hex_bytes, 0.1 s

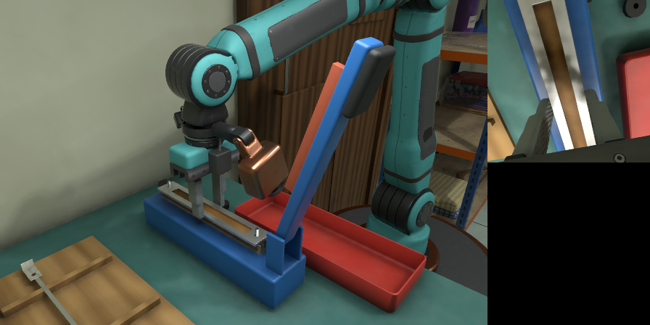R -62 349 556, 0 100 0, 69 0 73, 37. Camera 442, 0 43 90, 100 0 0

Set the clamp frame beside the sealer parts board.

7F97FB7A67FD7F27E7B8F
